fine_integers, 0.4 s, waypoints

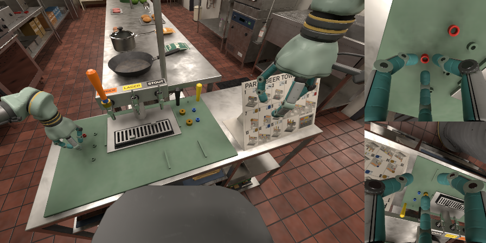R 376 -228 1145, 0 0 -100, -17 99 0, 45, tips 0 -31 146, 26 16 146, -26 15 146. L 453 457 845, 0 0 -100, 98 -20 0, 27, tips 0 22 147, 19 -11 146, -19 -11 147. Base. Head 0 48. Camera 104 1 1383, 67 0 -74, 0 -100 0
37608,-22804,114541,2709,-31277,16,4462,0,-3059,14621,2607,1552,14638,-2574,1540,14599,45283,45701,84458,-24379,-19805,38,2744,0,2162,14693,1896,-1073,14624,-1879,-1095,14684,0,0,0,13,8363

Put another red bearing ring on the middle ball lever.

37611,-22802,114540,2709,-31278,1,4468,0,-2990,14618,2627,1554,14602,-2608,1548,14608,45271,45767,82557,-24385,-19811,33,2702,0,2161,14698,1876,-1055,14628,-1917,-1020,14600,2,5,-2,13,8363
